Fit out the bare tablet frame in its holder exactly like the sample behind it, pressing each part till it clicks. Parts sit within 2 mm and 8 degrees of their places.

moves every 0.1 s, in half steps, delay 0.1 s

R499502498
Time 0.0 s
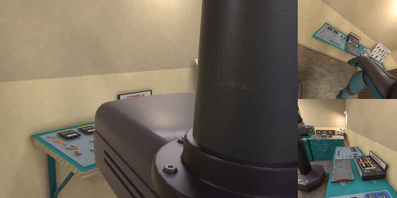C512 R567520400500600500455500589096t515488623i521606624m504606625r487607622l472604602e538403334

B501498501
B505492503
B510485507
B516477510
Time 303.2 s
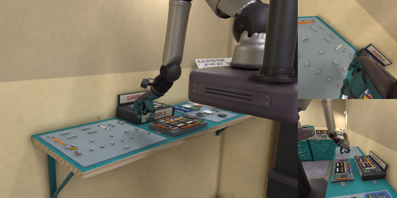C512 R493576499500600500428500569016t517525606i517569608m506544574r490540566l479539560e524437480

R400502387500496500500
R402504387500496500500
R402504387500496500500
R402504387500496500500
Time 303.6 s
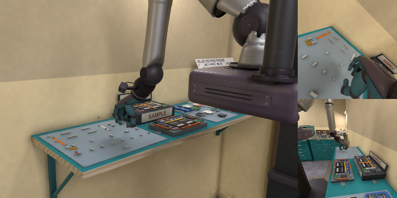C512 R475576480500600500426500568016t517525606i517569608m506544574r490540566l479539560e508437464

R402504387500496500500
R402506389500496500500
R403506392500496500500
R410508397e461518400
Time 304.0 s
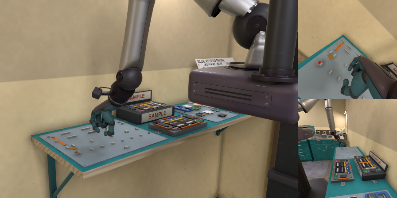C512 R460577464501600500425500566016t517525606i517569608m506544574r490540566l479539560e499439449

R422508409500496502500e470520414
R444512435
R463512458
R483510477
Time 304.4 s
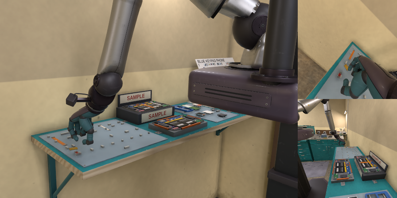C512 R447580449500600500424500565016t517525606i517569608m506544574r490540566l479539560e493443432

hold
hold
R502498500
hold
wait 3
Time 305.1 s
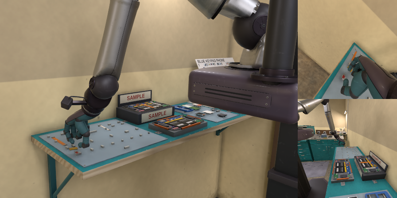C512 R446580447500600500424500565016t517525606i517569608m506544574r490540566l479539560e492444431

R504498501
R506498501
hold
R504498501
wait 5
R504510501
R503522503498500500500
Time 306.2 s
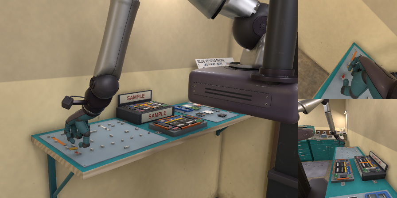C512 R446580448500600500424500565016t517525606i517569608m506544574r490540566l479539560e492444431

R503528503
R502528500
R502520500
R504514501
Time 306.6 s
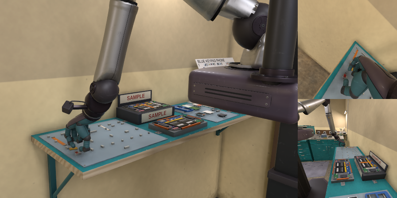C512 R446584448500600499424501565016t517525606i517569608m506544574r490540566l479539560e490447433

R502506500
hold
hold
hold
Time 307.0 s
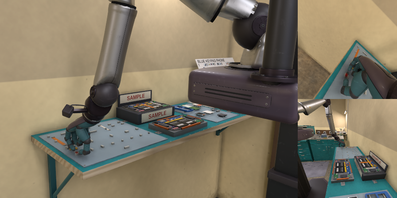C512 R446586448500600499424501565016t517525606i517569608m506544574r490540566l479539560e490449433

Rt501505500i501495500
hold
hold
Rt500502500i501495500
Ri500495500
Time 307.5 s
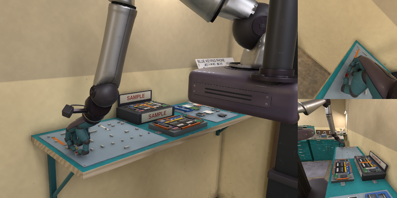C512 R446586448500600499424501565009t518530606i518564608m506544574r490540566l479539560e490449433

Rt499499500i499500500
Rt500500499i500499499m500500499r500501499l500500499
Rt500503498i500498498m500500497r500500497l501500497
Rt500504498i501495498
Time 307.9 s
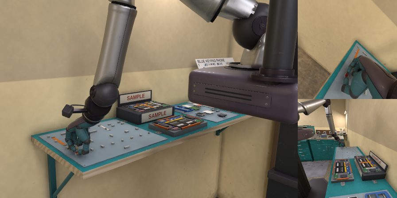C512 R446586448500600499424501565009t517529606i518562608m506544574r490540565l479539559e490449433

R504494501m500500497r500500497
R504488501m500500497r500500497l501500497
R504482501m500500497
R502478500m500500497r500500497
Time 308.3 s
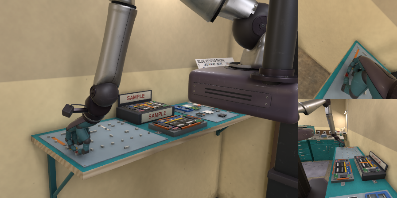C512 R446586448500600499424501565008t518530607i518563608m506544570r490540562l479539556e490448433

R502474499m500500497l500501498
R502474499
R502480499m500500497r500501498
hold
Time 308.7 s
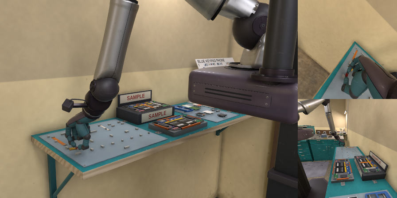C512 R446582448500600499424501565008t518530607i518563608m506544566r490540559l479540554e492445432

Rm500501499l500501499
Rr499501499
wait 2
R514492512
R529486526
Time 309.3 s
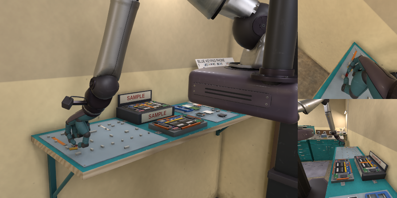C512 R446581448500600499424501565009t518530607i518563608m506545565r490541558l479541552e492444432

R553484552500502500500
R574486574
R596490594500504500500
R608492605
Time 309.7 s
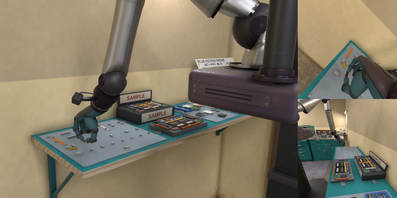C512 R455579457501600499424501565009t518530607i518563608m506545565r490541558l479541552e497440444

R615494611500504500500
R616494613500504500500
R616494613500506500500
R616496613
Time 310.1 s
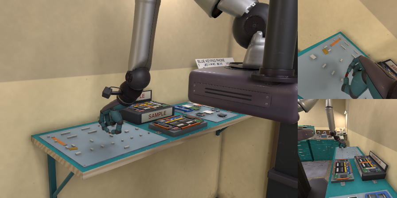C512 R474578476501600500426501567009t518530607i518563608m506545565r490541558l479541552e507438464

R616498613502504500500
R618498614502504500500
R618498614500504500500
R618500614500504500500
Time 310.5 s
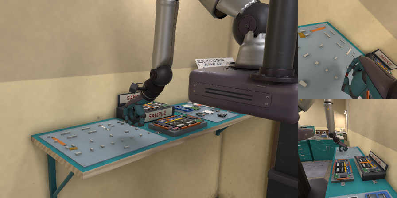C512 R493577495500600500428500569009t518530607i518563608m506545565r490541558l479541552e523438481

R616500615500504500500
R616502613500504500500
R616500615502504500500
R617502611502504500500
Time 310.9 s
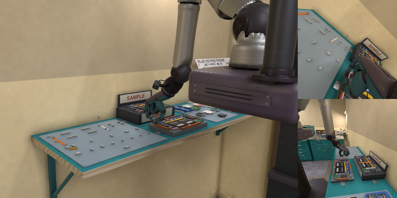C512 R510578513500600500429500571009t518530607i518563608m506545565r490541558l479541552e539438491

R609504603500504500500
R593506589500504500500
R570510567
R545512544
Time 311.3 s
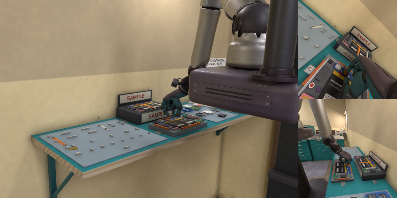C512 R530579532500600500431500572009t518530607i518563608m506545565r490541558l479541552e564442499

R523508522
hold
hold
hold
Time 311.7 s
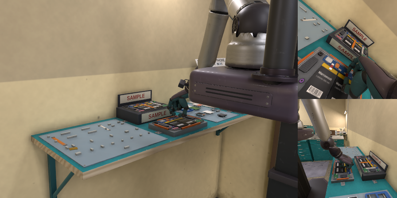C512 R534580537500600500431500573009t518530607i518563608m506545565r490541558l479541552e568443500

hold
hold
R499500496
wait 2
R499498498
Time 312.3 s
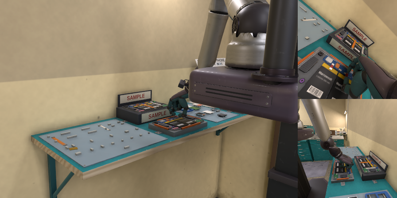C512 R534580536500600500431500573009t518530607i518563608m506545565r490541558l479541552e568444500

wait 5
R500504498
R501508496500498502500
R501510496
R500510498
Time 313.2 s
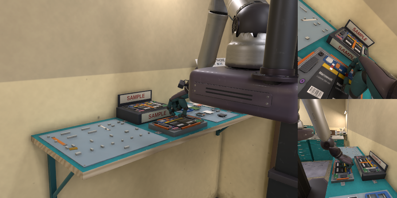C512 R533581536500600500431500572009t518530607i518563608m506545565r490541558l479541552e568445500

R500506498
hold
hold
hold
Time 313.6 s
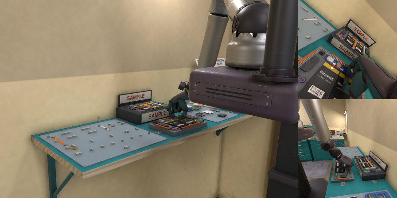C512 R533582536499600500431500572009t518530607i518563608m506545565r490541558l479541552e568445501

Rt500501499i501497499
R500498498t500499500i500499500
Rt500498500i500502500
Rt499496500i499504500
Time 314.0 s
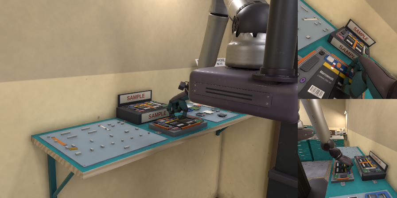C512 R533582536499600500431500572009t518529607i518563608m506545565r490541558l479541552e568445501

Rt500497500i499505500m500500501r500500501l500500501
R500498498m500499505r500499504l500498502
Rm500500506l501497503
Rm500500506l501498503
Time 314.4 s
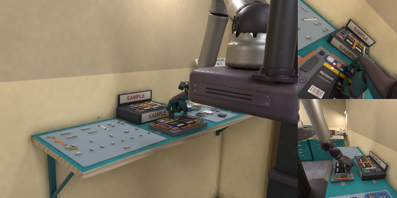C512 R533582536499600500431500572014t517526607i517567608m506544568r490540560l478540554e568445501

R500498498m500500505r500500502l501499503
Rr500500502
R500494498r500500502
R500492498r500500502l500500502
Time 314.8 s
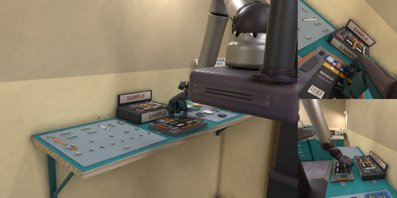C512 R533582536499600500431500572015t517526607i517568608m506544574r490540563l479538557e568445501

R500484498r500500502
R500478498r500500502
R500476498l500501501
Rr500500501
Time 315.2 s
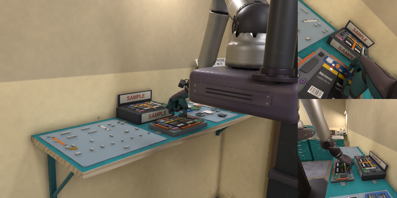C512 R533579536499600500431500572015t517526607i517568608m506544574r490540565l479538559e569443499

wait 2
R500498498
hold
Rt500505500i501494500
R500500498
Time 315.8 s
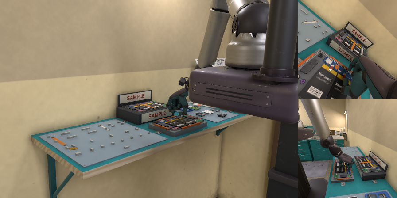C512 R533578536499600500431500572013t518527607i517567608m506544574r490540566l478539559e569442499

R500504498
R500508498500500498500t500502500
R502512499
R502512500t500502500
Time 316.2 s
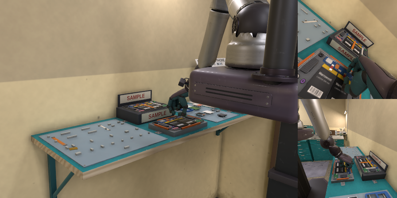C512 R533579536500600500430500572006t518531607i518562608m506544574r490540566l478539559e568443499

Rt500503498i501494497m500500499r500500499l501500499
R500504500t500501500i500499500m500500501r500500501l501500500
R500500498r500500501
Rm500500501r500500501
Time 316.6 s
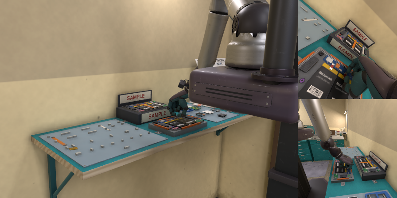C512 R533581536500600500431500572004t517533606i518560608m506544574r490540566l479539559e568444500

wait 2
R500502498
R500506498
R500508498
R500508498
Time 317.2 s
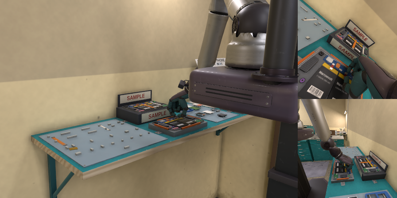C512 R533581536500600500431500572004t517533607i518561608m506544574r490540566l479539559e568445500

R500512498
R500518498
R500526498i500501500
R500532498
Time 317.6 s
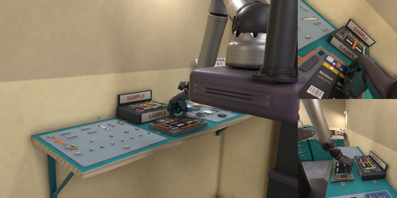C512 R533582536500600500431500572004t517533606i518560607m506544574r490540566l479539559e567446501

R501532496
R500528498i499501502
R500514498t500505500i500496500m500500498r500500498l500500499
R500500498t501511497i501490497m500500497r500500497l500500497
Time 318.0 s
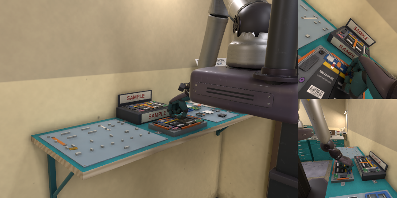C512 R533583536500600501431499572004t517534604i518561605m506544574r490540566l479539559e567447502

R500496500t502518492i503484493m500500497
R501490502m500500497r500500497
R501470502t499491504i498507505m500500502r500500502l500500502
R502454500m500500502r500500502l500500502
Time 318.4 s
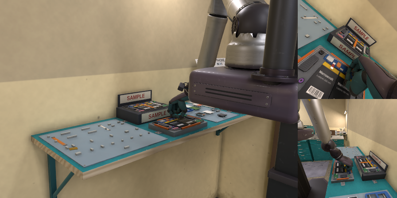C512 R533583537500600500431500572000t518542602i520554603m506544571r490540563l479539557e568445501

R502460499m500500503
Rm500500502r500500501l500500501
hold
hold
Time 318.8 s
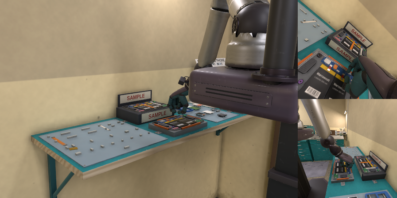C512 R534577537500600500431500572004t517533606i518561608m507544574r490540566l478539559e570441498

hold
R489486493502508500500
R472476487500518500500
R446472476500534500500
R424480465500550500500
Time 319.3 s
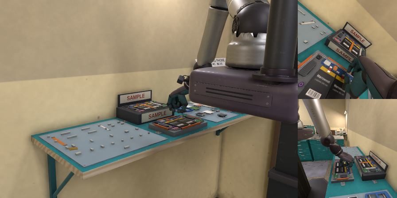C512 R532575537500600500433500575004t517533606i518561608m507544574r490540566l478539559e566439497

R409486459500562500500
R404492456502566499500
R406496456502566499500
R412500458502564499500
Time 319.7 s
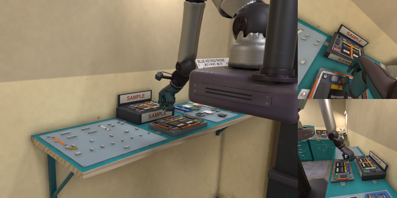C512 R516573530500600500465500594004t517533606i518561608m507544574r490540566l478539559e528436483

R417502461500560498500
R424502465500552500500
R433502469500546500500
R443504472500540500500
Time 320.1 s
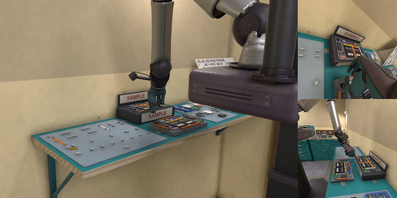C512 R503573523501600500498500600004t517533606i518561608m507544574r490540566l478539559e501442458

R444504476500538500500
R436502474502540500500e394682270
R421500470502546500500e430710283
R414500464502552500500e469696325
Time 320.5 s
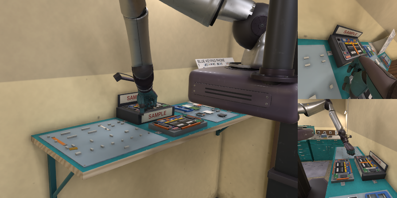C512 R493575519500600499522501598004t517533606i518561608m507544574r490540566l478539559e482468422

R405504458502562500500
R398510454502572499500
R400516455500572498500
R412522458500568498500
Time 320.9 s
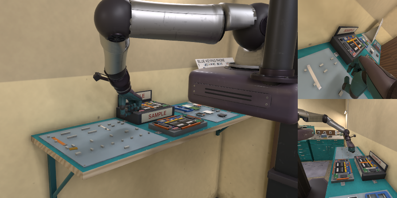C512 R475576512500600500555500583004t517533606i518561608m507544574r490540566l478539559e482493407

R434528467500552498500
R456532477500538500500
R478526488
R491514494500510502500
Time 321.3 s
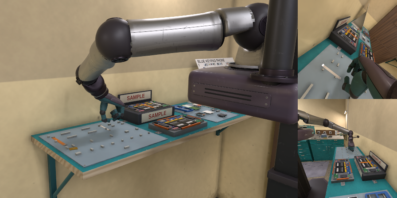C512 R464581507501600500577499564004t517533606i518561608m507544574r490540566l478539559e482500412

hold
hold
hold
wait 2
R503498503
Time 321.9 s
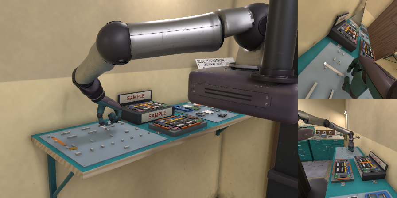C512 R463582506500600500579500562004t517533606i518561608m507544574r490540566l478539559e481500413

R505498503
hold
hold
hold
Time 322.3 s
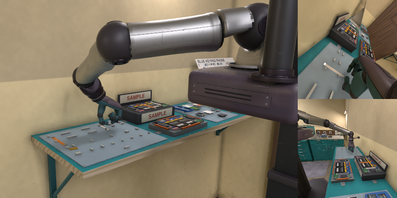C512 R463582507500600500579500562004t517533606i518561608m507544574r490540566l478539559e481500413

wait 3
R504512501
R506524501e503520505
R506532501e505526503
R504528499
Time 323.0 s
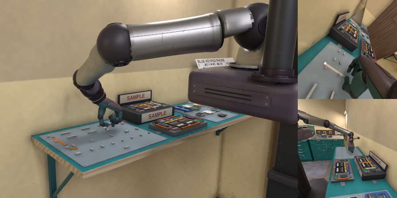C512 R464585507501600500579499562004t517533606i518561608m507544574r490540566l478539559e482502414

R502522499
R502516499
R502508500
hold
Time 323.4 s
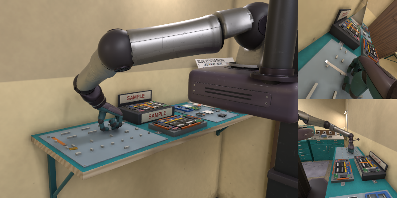C512 R464589507500600500579500562004t517533606i518561607m507544574r490540566l478539559e482504414

hold
Rt500504500i500496500
hold
Ri500496500
Rt500502500i500496500
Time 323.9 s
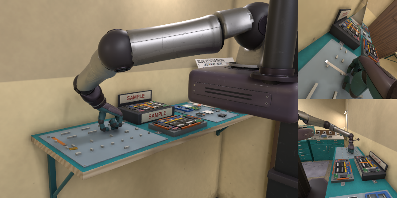C512 R464589507500600500579499562000t517536606i518558607m507544574r490540566l478539559e482504414

Ri500496501
Rt500502501i500496501
Rt501499499i500499499m500500499
Rt501502498i501498498m500500497r500501498l501501498
